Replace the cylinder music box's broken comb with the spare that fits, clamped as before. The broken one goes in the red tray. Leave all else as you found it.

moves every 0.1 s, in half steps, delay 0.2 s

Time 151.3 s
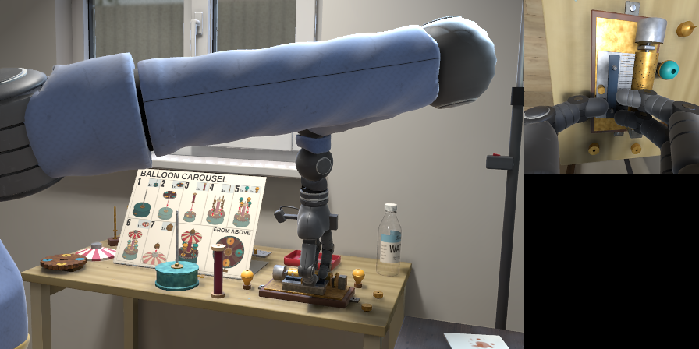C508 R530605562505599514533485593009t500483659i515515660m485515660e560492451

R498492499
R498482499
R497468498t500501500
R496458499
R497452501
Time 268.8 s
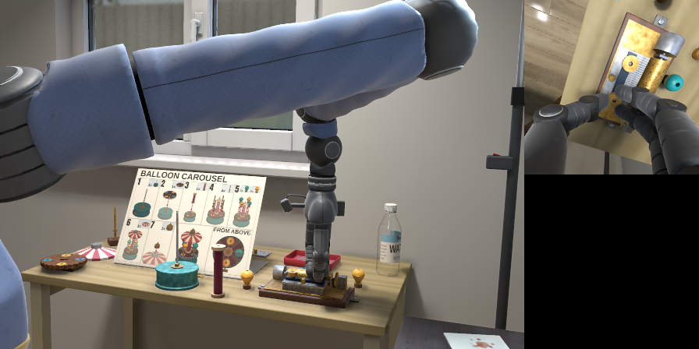C508 R532599560500600500502500600006t500486675i515513677m485515677e556482459

R498504499500508500500t500499501i500499500m500499500
R498504499500518500500t500499501m500498500
R498504499499526502500t500501500i500498499m500497499
R498504499500528500500t500502500i500497499m500496499
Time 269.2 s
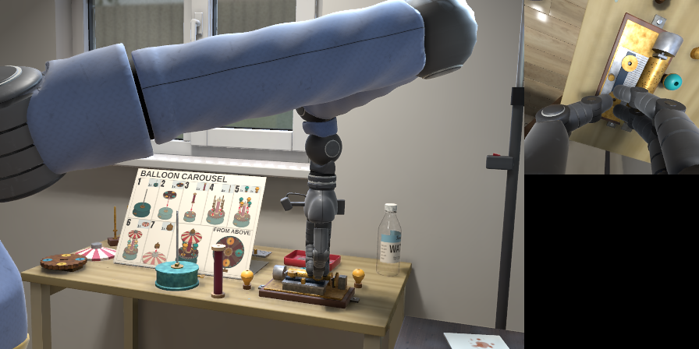C508 R532598560500600500505500600000t500490673i515511676m485513677e556482459

R498504499500520500500
R498504499500510500500t500499501i500500501m500498499
Rt500497502i500501501m500499500
hold
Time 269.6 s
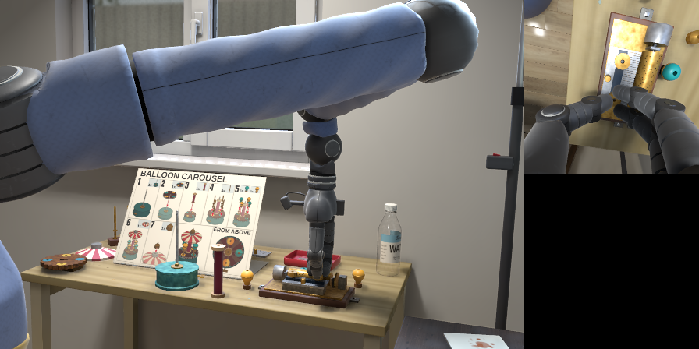C508 R532598560499600500521500598000t500490673i515510676m485514677e557483459

hold
R499506497500510500500
R499506497500524500500e502504497
R499506497500534500500
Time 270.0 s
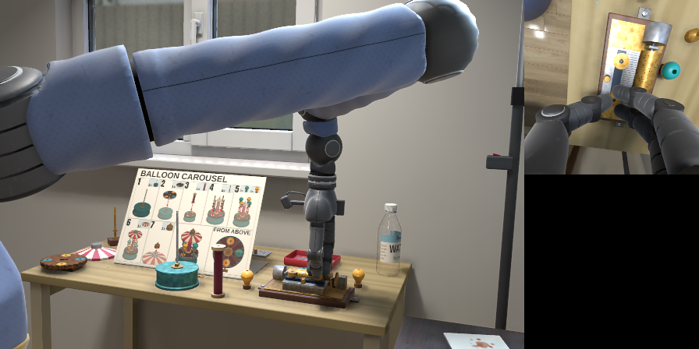C508 R532598561499600500524500597000t500490673i515510676m485514677e557484459

R501504498500538500500
R501504498500538500500
R501506498498536499500
R502504497498528499500
